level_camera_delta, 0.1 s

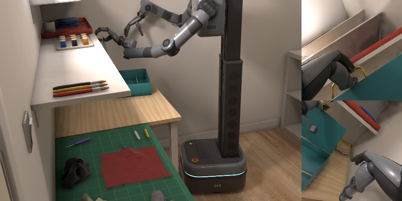R -151 487 2484, 0 100 0, -100 0 -2, 96, tips 17 -13 122, 29 106 124, 6 107 125, -18 107 121. L -370 426 2189, -98 18 -10, 18 98 3, 23, tips 18 -27 123, 25 -67 124, 6 -67 124, -14 -67 121. Base. Camera 1581, -2 38 93, 100 6 0

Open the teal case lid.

R498501500500500500500 L512506501499500501515t500515501i500501500m500501500r500501500 B500500500
